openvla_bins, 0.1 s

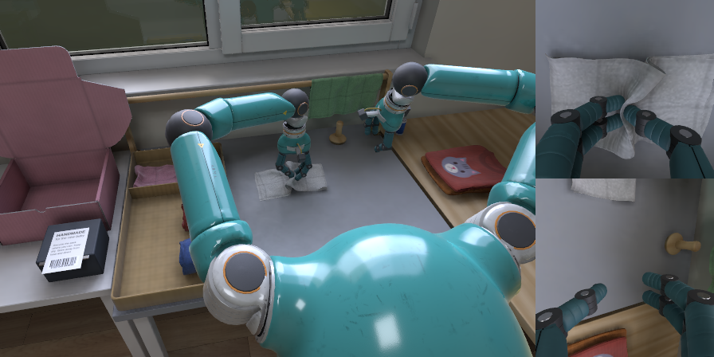R 295 -109 1012, -6 46 89, -18 -88 44, 39, tips 0 -29 146, 12 28 147, -12 28 147. L 76 -13 1073, 4 74 67, -99 13 -9, 0, tips 0 7 143, 12 -8 145, -12 -7 144. Base. Camera 721, 0 -76 -65

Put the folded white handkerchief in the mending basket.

128 128 128 128 128 128 79 128 128 128 128 128 128 128 128 128 128 121 123 128 128 128 0 128 128 128 128 128 128 128 128 128 128 128 128
